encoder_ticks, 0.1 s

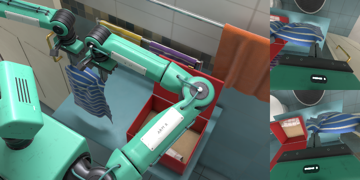R joints 101 18 -80 110 -76 98 -86, 449 15 397, 0 1 -100, 0 100 1, 2. L joints 123 44 -105 122 114 -85 74, 448 165 397, 0 0 -100, 0 100 0, 2. Torso joints 689. Base. Camera -87 -480 1328, 48 31 -82, 53 -85 -1
3196,2252,1136,3295,1187,3163,1069,2,3449,2549,853,3439,3350,1077,2889,2,689,0,0,2048

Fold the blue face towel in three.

3196,2251,1134,3294,1187,3166,1067,0,3449,2549,852,3438,3348,1074,2887,0,689,0,0,2048
